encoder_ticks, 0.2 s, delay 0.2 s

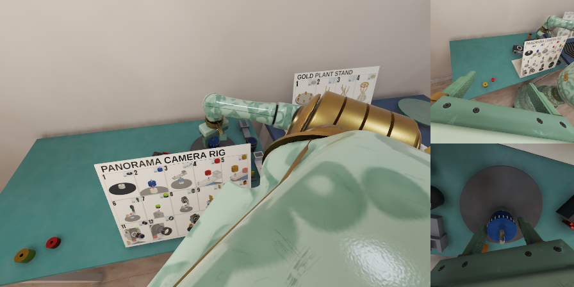R joints 5 58 -13 103 84 -101 69, 373 -441 72, 7 -3 -100, 33 94 0, 66. L joints 69 67 -41 92 -92 99 -79, 490 311 424, 23 -72 -65, -96 -29 -2, 110. Torso joints 402. Base. Head -54 50. Camera 90 -62 633, 37 -52 -77, -81 -58 0
2105,2704,1901,3225,3008,897,2836,66,2830,2806,1583,3098,998,3173,1150,110,402,0,0,2048,1430,2623

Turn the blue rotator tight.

2115,2717,1893,3199,3057,918,2198,66,2830,2806,1583,3098,998,3173,1150,110,401,0,0,2048,1430,2622
